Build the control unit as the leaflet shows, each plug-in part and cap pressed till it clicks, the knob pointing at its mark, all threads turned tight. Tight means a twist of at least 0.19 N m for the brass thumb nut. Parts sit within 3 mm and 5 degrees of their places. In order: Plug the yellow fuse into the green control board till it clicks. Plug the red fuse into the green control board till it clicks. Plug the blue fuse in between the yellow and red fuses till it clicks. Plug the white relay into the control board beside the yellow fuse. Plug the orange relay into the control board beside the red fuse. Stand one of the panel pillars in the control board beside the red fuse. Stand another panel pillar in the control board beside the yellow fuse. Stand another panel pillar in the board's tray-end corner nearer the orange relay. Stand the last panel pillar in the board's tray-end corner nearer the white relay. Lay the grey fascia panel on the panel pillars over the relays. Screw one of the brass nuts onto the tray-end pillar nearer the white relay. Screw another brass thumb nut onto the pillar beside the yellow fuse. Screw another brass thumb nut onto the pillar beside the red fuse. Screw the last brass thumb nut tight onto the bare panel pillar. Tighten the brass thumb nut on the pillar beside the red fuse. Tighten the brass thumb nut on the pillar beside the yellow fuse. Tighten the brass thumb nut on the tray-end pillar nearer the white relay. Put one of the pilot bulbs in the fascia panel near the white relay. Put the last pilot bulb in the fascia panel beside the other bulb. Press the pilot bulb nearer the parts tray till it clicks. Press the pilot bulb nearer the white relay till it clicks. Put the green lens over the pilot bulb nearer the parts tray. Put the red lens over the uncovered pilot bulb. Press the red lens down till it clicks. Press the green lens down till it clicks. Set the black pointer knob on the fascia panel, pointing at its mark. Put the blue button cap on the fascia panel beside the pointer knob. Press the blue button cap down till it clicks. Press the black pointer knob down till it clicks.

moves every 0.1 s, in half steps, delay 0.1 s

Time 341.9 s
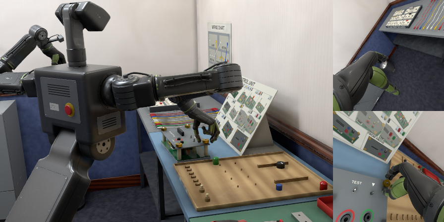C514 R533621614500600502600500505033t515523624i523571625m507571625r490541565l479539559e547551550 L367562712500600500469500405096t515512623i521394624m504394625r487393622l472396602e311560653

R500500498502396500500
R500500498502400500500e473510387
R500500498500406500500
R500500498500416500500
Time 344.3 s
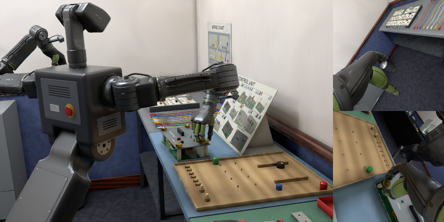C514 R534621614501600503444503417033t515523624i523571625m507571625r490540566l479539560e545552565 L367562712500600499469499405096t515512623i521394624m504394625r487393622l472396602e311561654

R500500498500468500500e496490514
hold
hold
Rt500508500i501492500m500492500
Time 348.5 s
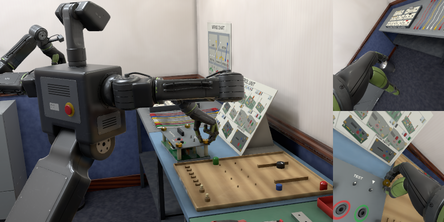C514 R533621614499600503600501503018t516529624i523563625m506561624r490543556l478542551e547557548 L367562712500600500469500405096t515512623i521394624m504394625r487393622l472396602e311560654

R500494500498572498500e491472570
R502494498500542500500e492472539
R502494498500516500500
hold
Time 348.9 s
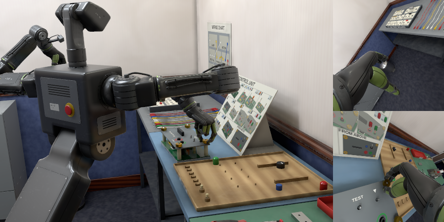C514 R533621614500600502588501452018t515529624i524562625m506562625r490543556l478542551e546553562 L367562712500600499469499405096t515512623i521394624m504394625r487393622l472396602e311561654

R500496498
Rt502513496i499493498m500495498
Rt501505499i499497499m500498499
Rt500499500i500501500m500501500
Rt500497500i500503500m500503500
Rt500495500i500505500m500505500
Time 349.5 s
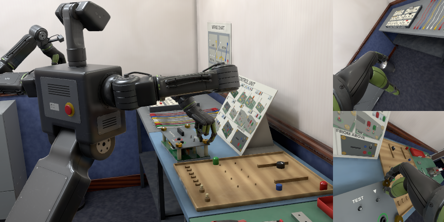C514 R533621614500600502587501451020t515528624i524563625m506563625r490543556l478542551e546553562 L367562712500600500469500405096t515512623i521394624m504394625r487393622l472396602e311560654

Rt500494500i500507500m500508500r500499502l500499501
Rt500496500m500506500r500498506l501498505
Rr500499505l500499504
Rt501500500r500499503l500499503
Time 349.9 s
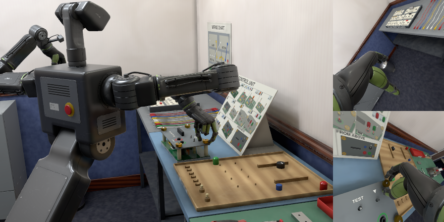C514 R533620614500600502587501451032t514523624i524570625m506570625r490542558l478540552e546552562 L367562712500600500469500405096t515512623i521394624m504394625r487393622l472396602e311560654

R500500498500486500500r500498504l500500502
R500502498500470500500
R502502498500454500500l501500502
R502500498500442500500r500500502
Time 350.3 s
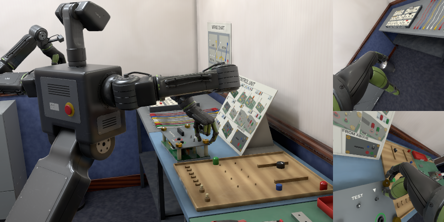C514 R533621614500600502592501460033t515522624i524571625m506571625r490539563l478540556e546552560 L367562712500600500469500405096t515512623i521394624m504394625r487393622l472396602e311560654

R500500498500422500500l500500502e504488434
R500500498500404500500r500501501l500500502
R499500496500396500500r500501501
R499500496500396500500
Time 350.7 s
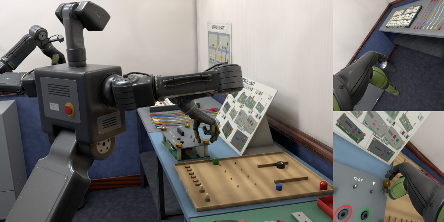C514 R533621614500600502599500516033t515522624i524571625m506571625r490540565l478540558e547551547 L367562712500600499469500405096t515512623i521394624m504394625r487393622l472396602e311560654

R500500498500398500500
R500500498500400500500
R500500498502410500500
R500500500502422500500
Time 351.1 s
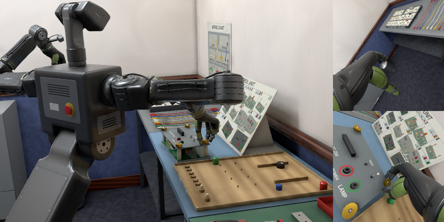C514 R533621614501600501560499580033t515522624i524571625m506571625r490540566l478540559e542554523 L367562712500600500469500405096t515512623i521394624m504394625r487393622l472396602e311560654

R502500500500428502500e486498474
R502500500500430502500
R502500498502432500500
R502500498500434500500
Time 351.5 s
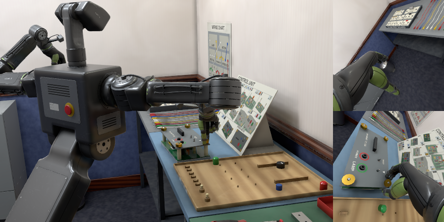C514 R533621614500600501509499600033t515522624i524571625m506571625r490540566l478540559e539555516 L367562712500600500469500405096t515512623i521394624m504394625r487393622l472396602e311560654

R502500498500432500500
R500500500500428500500
R500498500502424500500
R500498500500414500500
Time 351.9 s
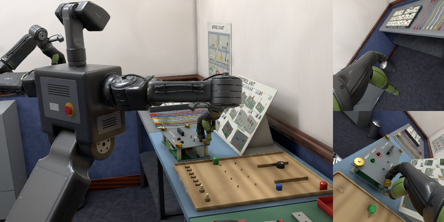C514 R533621614501600501461499592033t515522624i524571625m506571625r490540566l478540559e541554519 L367562712500600500469500405096t515512623i521394624m504394625r487393622l472396602e311560654

R500498500500402500500
R500498500500396500500
R500498500500394500500
R502498500500392498500e512498597
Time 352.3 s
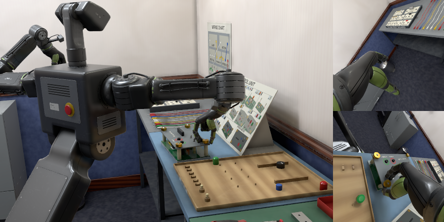C514 R533621614501600502411500546033t515522624i524571625m506571625r490540566l478540559e545554534 L367562712500600500469500405096t515512623i521394624m504394625r487393622l472396602e311560654

R502498500500392498500
R502498498500394498500e500492593
R502500498498394498500
R502498498498394498500e491490571
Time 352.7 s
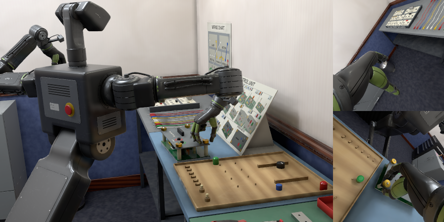C514 R533621614501600503405501468033t515522624i524571625m506571625r490540566l478540559e547553554 L367562712500600500469500405096t515512623i521394624m504394625r487393622l472396602e311560654

R502500498498394498500
R502498498500404498500e491490549
R500498498500422500500
R502498498498450500500
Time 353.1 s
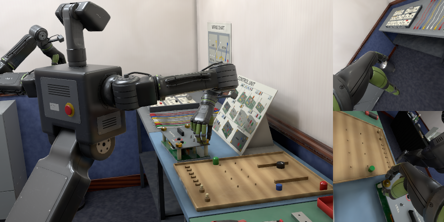C514 R533621614501600503454503411033t515522624i524571625m506571625r490540566l478540559e545552567 L367562712500600500469500405096t515512623i521394624m504394625r487393622l472396602e311560654

hold
R500500498500496500500
Rt500501500i500499500m500499500
Rt500508500i500492500m500492500
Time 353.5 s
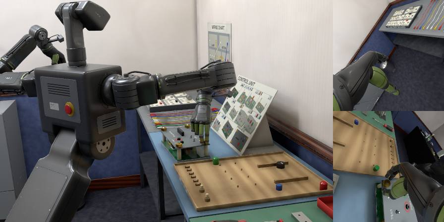C514 R534621614501600502475502403033t515522624i524571625m506571625r490540566l478540559e545551569 L367562712500600500469500405096t515512623i521394624m504394625r487393622l472396602e311560653

Rt500505499i500498499m500498499r500500499
Rt500505500i500495500m500495500r499500500
Rt500504500i500496500m500495500r499500500
Rt500503501i500497501m500496501r500500501
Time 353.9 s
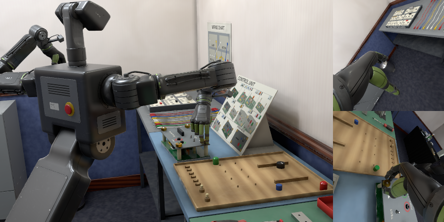C514 R533621614501600502475502403023t515528624i524566625m506566625r490540566l478540559e545551569 L367562712500600500469500405096t515512623i521394624m504394625r487393622l472396602e311560653

Rt500498500i500495500m500496500
Rt500505498i499498499m500498498r501500500
Rt501512496i499495498m500495497r500500497l501500498
Rt502519494i499494497m500493496
Rt501515496i499495498m500494498r500500497l501500497
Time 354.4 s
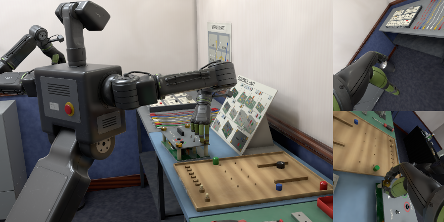C514 R534621614501600502475502403018t515529624i524563625m506563625r490540565l479540558e545551569 L367562712500600500469500405096t515512623i521394624m504394625r487393622l472396602e311560653

R501498496500516500500t501511497i499496499m500495498r500500497
R501498496500542500500r500500497l500500498e502498484
R501498496502570500500r500500497l500500498
R499498496502594500500t501512497i499495499r500500497l500500498
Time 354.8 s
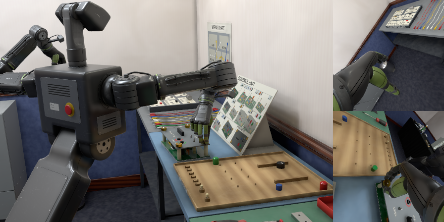C514 R534621614501600502455502411018t515530624i524563625m506563625r490540561l479540555e545551568 L367562712500600499469499405096t515512623i521394624m504394625r487393622l472396602e311560654

R499498496502604502500t501511498l500501498e511508443
R499500496502608502500t501513496r500501497l500501498
R499500496502608500500t502515496i499495498m500494498l500501498
R499500496500608500500t502516495i499493498m500493498l500501498e501506411
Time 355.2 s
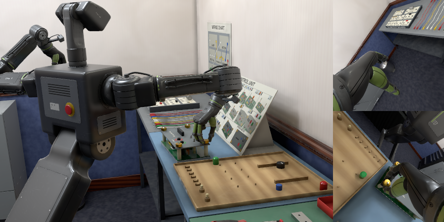C514 R534621614501600502405502468018t514530624i524562625m506563625r490540558l479541553e547553556 L367562712500600500469500405096t515512623i521394624m504394625r487393622l472396602e311560654

R496500497500608502500t503516495i499494498r499501499
R496500497502608502500e489500401
R496500497502608500500r500501499
R496500497502608500500
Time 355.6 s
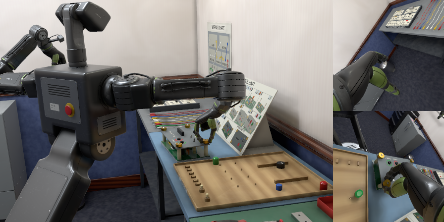C514 R534621614501600501411500546017t514530624i524562625m506563625r490541557l478542551e546554537 L367562712500600500469500405096t515512623i521394624m504394625r487393622l472396602e311561654

R496500497502598500500
R496502497500584500500t504516495r499502499
R498502498500576500500
R498502498500570500500
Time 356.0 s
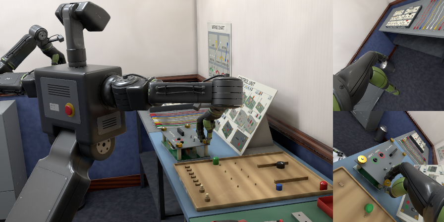C514 R534621614501600502461499592017t514531624i524562625m506563625r490543556l478542551e541555520 L367562712500600500469500405096t515512623i521394624m504394625r487393622l472396602e311561654

R498502498500568500500m499492497
R498502500500568498500
R498502500500568498500
R498500500500572500500
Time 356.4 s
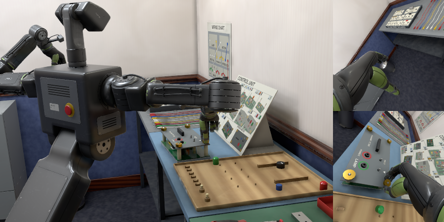C514 R533621614500600502511498599017t515531624i524563625m505563625r489543556l478542551e539557515 L367562712500600500469500405096t515512623i521394624m504394625r487393622l472396602e311561654

R500500500500574500500
R500500500500580498500
R500498500500590498500
R502498500500598500500t502514496i499492498
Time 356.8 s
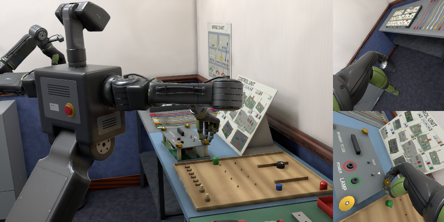C514 R533621614500600502563498577017t516532624i524563625m505563625r489543556l478542551e541557520 L367562712500600500469500405096t515512623i521394624m504394625r487393622l472396602e311561654

R502498500500604500500e526492621
R502496500498606498500
R502496500498608498500
R502496500500602500500e499508603
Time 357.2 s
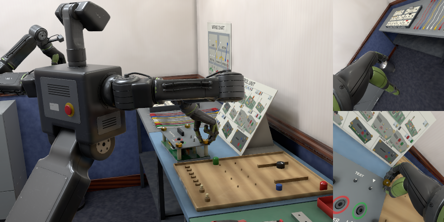C514 R533621614500600503599500511017t516531624i524563625m505562625r489543556l478542551e547556543 L367562712500600500469500405096t515512623i521394624m504394625r487393622l472396602e311560654

R502496498500586500500e494488580
R502496498500560500500t502511497i498494498m501495498e494474554
R502494498500530500500t502510497i498495498m501496498
R502496498500510500500t503512497i498494498m500495498
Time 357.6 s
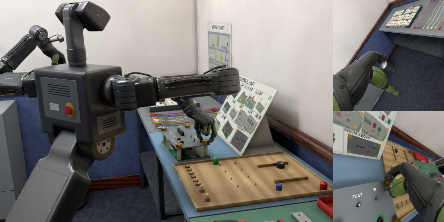C514 R533621614500600502590501457017t514530624i524563625m506563625r489543556l478542551e546555560 L367562712500600500469500405096t515512623i521394624m504394625r487393622l472396602e311560654

Rt504514496m500493497
Rt504516495i499493498
Rt503510497i499496498m500496498
Rt500502500i500499500m500499500
Rt500498500i500502500m500502500
Rt500496500i500504500m500504500
